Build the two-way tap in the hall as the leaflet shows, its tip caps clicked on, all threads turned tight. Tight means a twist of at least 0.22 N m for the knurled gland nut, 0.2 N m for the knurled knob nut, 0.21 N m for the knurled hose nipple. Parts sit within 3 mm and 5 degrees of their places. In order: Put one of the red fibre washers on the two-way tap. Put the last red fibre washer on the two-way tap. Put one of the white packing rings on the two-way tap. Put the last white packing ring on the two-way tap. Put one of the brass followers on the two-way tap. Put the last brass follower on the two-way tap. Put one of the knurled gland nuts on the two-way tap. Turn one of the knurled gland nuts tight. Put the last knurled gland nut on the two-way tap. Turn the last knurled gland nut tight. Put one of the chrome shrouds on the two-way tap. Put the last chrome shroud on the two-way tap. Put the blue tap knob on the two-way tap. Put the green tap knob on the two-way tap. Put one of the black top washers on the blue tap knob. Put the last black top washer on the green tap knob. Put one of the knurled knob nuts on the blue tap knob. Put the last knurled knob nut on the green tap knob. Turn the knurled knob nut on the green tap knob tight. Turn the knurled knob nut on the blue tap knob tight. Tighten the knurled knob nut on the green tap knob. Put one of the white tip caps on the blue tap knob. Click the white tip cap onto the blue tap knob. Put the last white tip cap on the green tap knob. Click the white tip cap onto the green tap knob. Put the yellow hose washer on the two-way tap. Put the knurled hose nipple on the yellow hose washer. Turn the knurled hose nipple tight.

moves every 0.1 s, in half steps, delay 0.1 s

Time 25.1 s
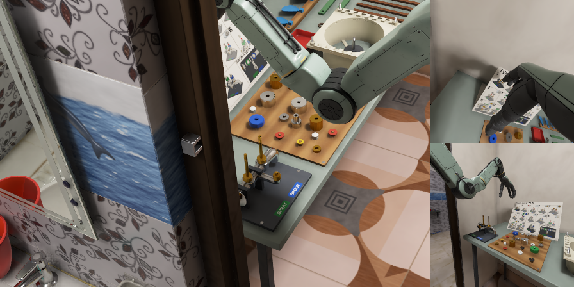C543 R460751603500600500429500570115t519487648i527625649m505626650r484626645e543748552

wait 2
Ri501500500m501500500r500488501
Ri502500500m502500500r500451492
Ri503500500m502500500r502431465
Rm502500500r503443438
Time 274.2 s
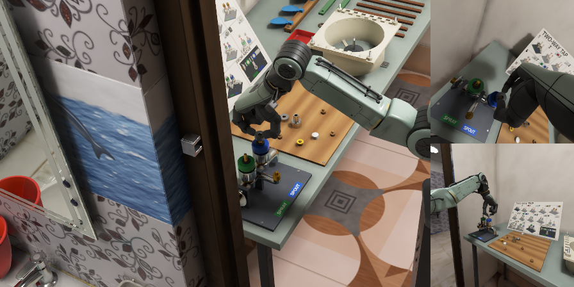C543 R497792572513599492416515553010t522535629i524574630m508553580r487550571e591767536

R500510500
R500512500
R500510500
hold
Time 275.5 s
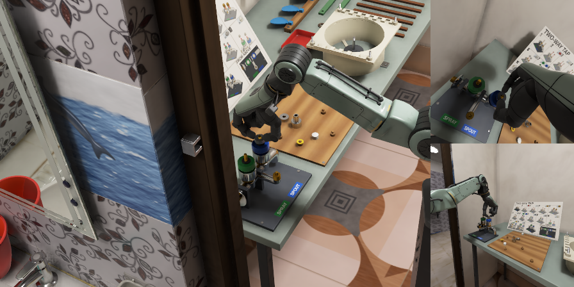C543 R497794572513599492417515553011t522534629i524575631m508553580r487550571e592767536

Rt500495500i499506499
Rt500496500i499507500m500500504r500499504
Rt500498500m500500507r500499506
Ri500502501m500500507r500499506
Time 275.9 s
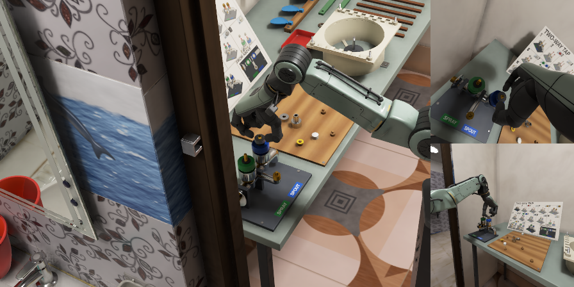C543 R497794572513599492416515553019t522529629i523582630m508553584r487549575e592767536

R501490502t500501500r500500504
R502472503m500500502
R508470524500494500500r500500502
R518488559500486500500m500500501
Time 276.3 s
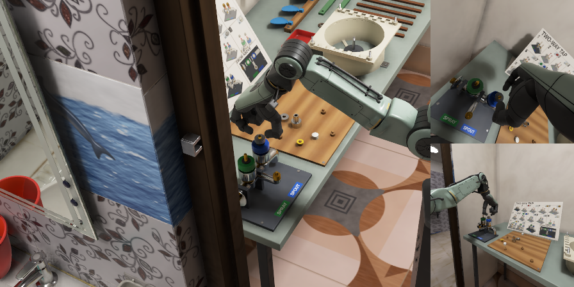C543 R498790573512599493416514552019t522530629i523583631m508553589r487549579e591767536

R525510584500480500500
R529530593500474500500
R529542593500470500500
R527548590500466500500
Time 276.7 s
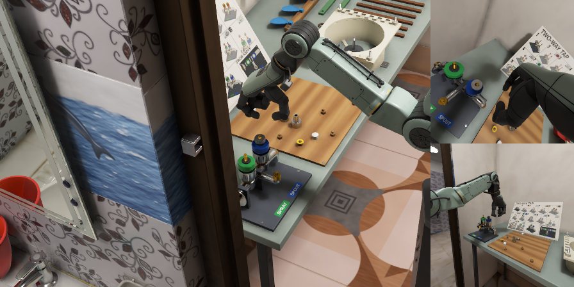C543 R504795594514599495407515534019t522530629i523583631m508553589r487549580e591765544

R527550587500466500500
R528548589501466502500
R528548589501466502500
R528548589503470500500
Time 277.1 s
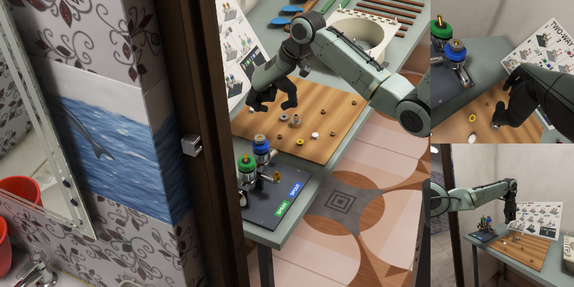C543 R510807614515599498401515508019t522530629i523583631m508553589r487549580e589762555

R524552577503476500500
R518556554502484499500
R509554533502490499500
R503544515
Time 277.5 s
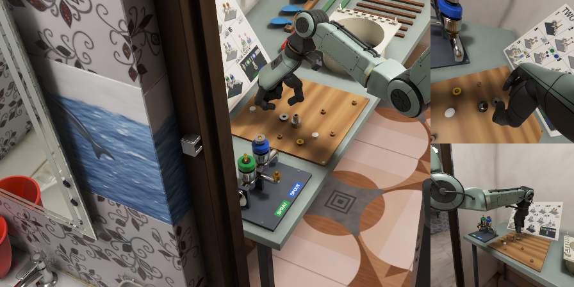C543 R514819627515599500401515494019t522530629i523583631m508553589r487549580e586758565

R502530503
hold
hold
hold
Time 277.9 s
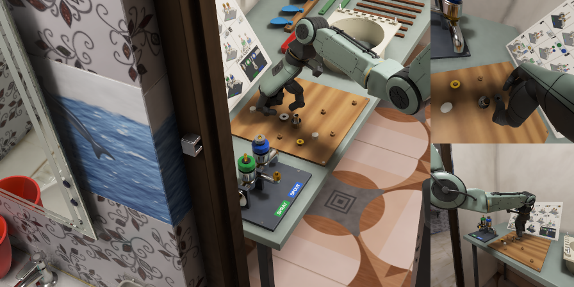C543 R514823628515599501401515494019t522530629i523583631m508553589r487549580e586758565

R500500500
R500506500
R500516500
R497522500
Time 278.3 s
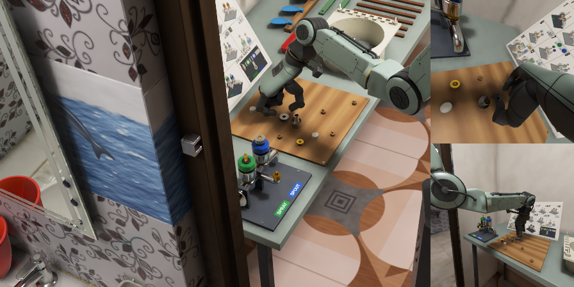C543 R514824628515599501401515494019t522530629i523583631m508553589r487549580e586758565

R497524500
R500520500
R502514499
R500506500
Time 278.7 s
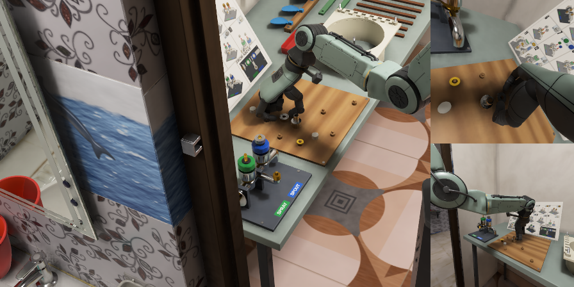C543 R514829628515599501401515494018t522530629i523582630m508553589r487549580e586758565

hold
R503504500500500500500
Ri499501501
hold
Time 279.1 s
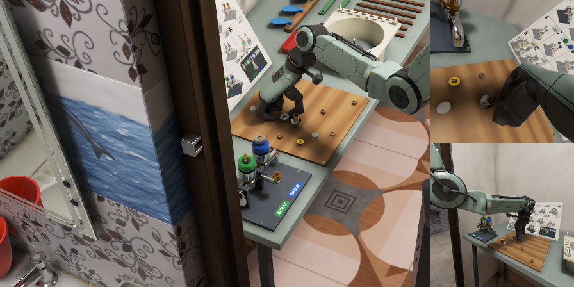C543 R514829628514599501401514494018t522530629i523582630m508553589r487549580e586758565

Rt500503500i500497501
R503502500t500505500i500496501
Ri500495500
R502502499i501495500
Rt500497500i501495500
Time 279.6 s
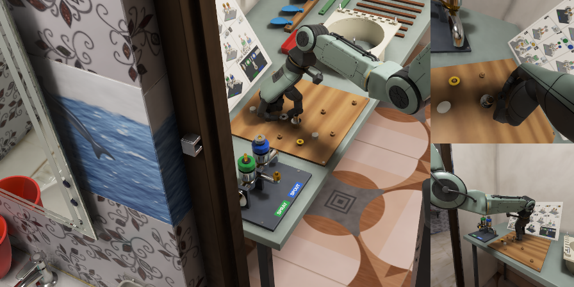C543 R514829628514599501401514494012t522535629i523578630m508553589r487549580e586758565

Ri501495500
Rt500499499i500500499
Rt501503499i500499499m500500497r500500497
Rm500500496r500500496
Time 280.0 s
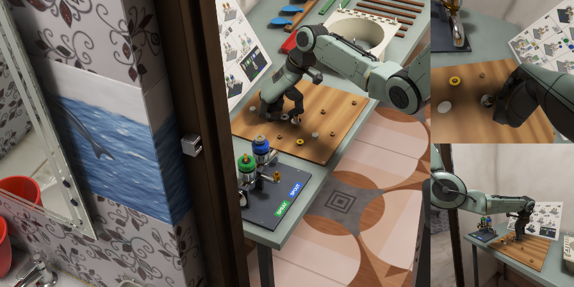C543 R514829628515599501401515494011t522533628i524574630m508553589r487549579e586758565

Rt500503500
R502498499i500497499m500500496r500500497
R500494500m500500496r500500497
R500488500t500502499m500500496r500500497
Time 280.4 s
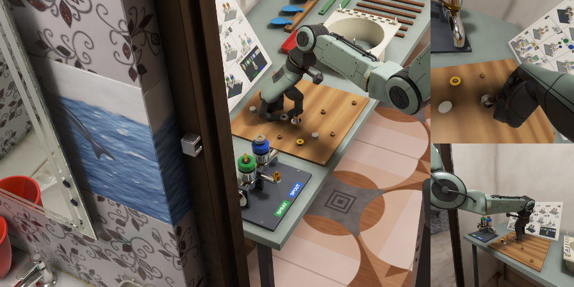C543 R514828628515599501401515494010t522535629i524574630m508553583r487549574e586758565

R500480500m500500497r500501497
R498464494
R495444484500502500500
R488434467500506500500
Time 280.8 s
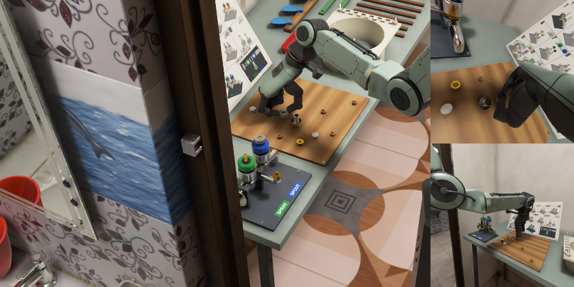C543 R514820626514599501401514495009t522535629i524574630m508553580r487550572e587759563

R478436444499512498500
R472440429499518498500
R470444423500522500500
R471446420498524501500
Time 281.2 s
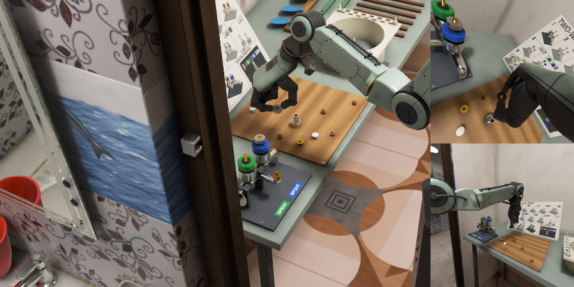C543 R508806611515599500401514507009t522535629i524574630m508553580r487550572e589763554

R471446420497524500500
R470448423499524498500
R469450421500526500500
R468456417498526501500
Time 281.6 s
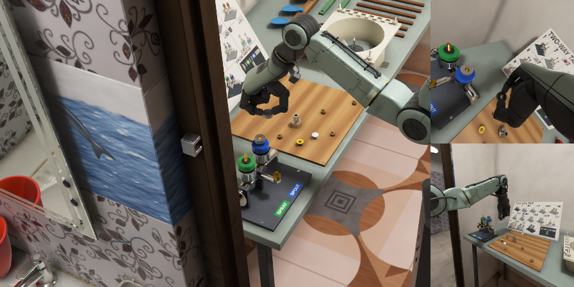C543 R501794593514599497405514527009t522535629i524574630m508553580r487550572e589765545

R469462414497524500500
R466470411499524498500
R465478409500522500500
R466486411500520500500
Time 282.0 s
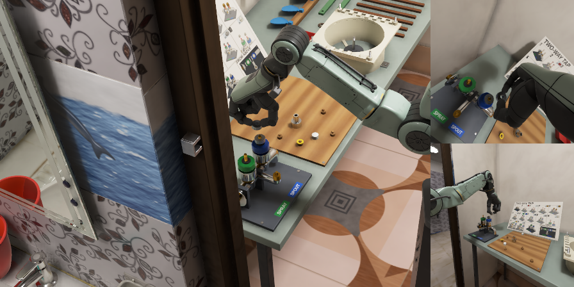C543 R495788576513599494410514542009t522535629i524574630m508553580r487550572e587765540

R467492415497518500500
R473502430497512500500
R484516457500506500500
R494518482
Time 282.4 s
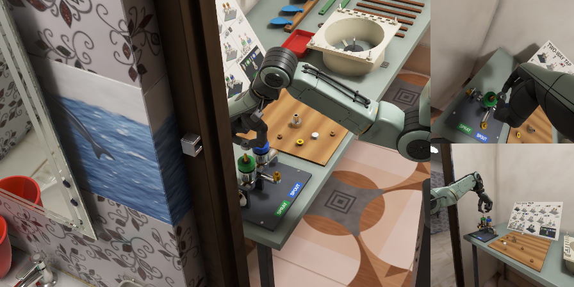C543 R488788558513599493416515553009t522535629i524574630m508553580r487550572e584765534

R499510496
R500502500498500501500
hold
hold
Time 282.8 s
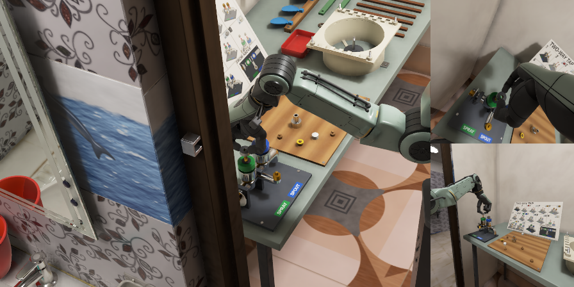C543 R488790557512599492416515553009t522535629i524574630m508553580r487550572e585765534

R500502500
R499504498
R499504498
R500506500
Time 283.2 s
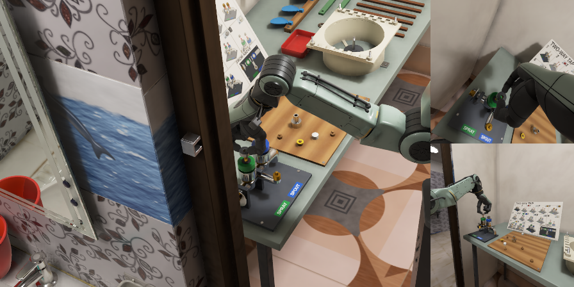C543 R488790557512599492416515553009t522535629i524574630m508553580r487550572e585765533

R500506500
R500506500
hold
hold
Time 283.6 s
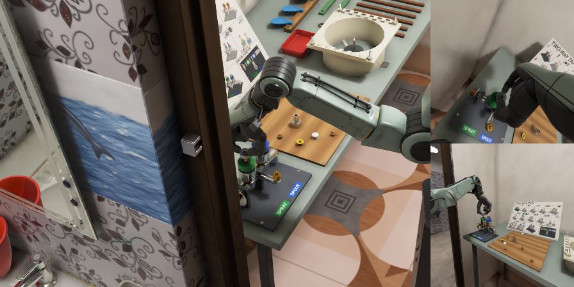C543 R488792557512599492416515553009t522535629i524574630m508553580r487550572e585765533

hold
R500504500
R500510500
R500512500
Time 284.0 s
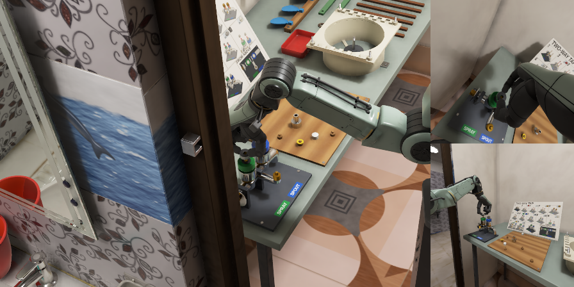C543 R488793557512599492416515553009t522535629i524574630m508553580r487550572e586765533

R500512500
hold
R500502500
R500500500t499503498i500497500
